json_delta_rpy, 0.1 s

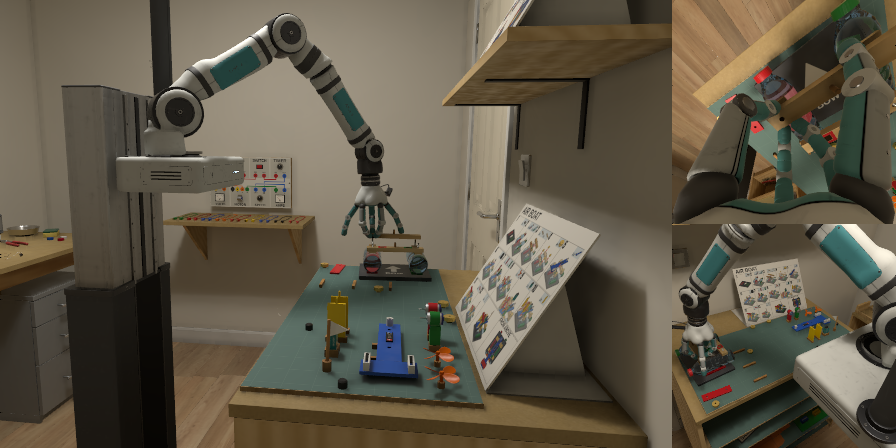R 533 335 989, 6 3 -100, 5 -100 -3, 19, tips 0 -20 146, 89 -29 145, 10 13 146, -9 13 145, -89 -29 145. Base. Camera 600 -1149 1245, -12 98 -15, 99 12 1

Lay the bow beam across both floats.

{"arm": {"position": {"x": 0.1, "y": -0.2, "z": -5.3}, "grip": 0.10}}
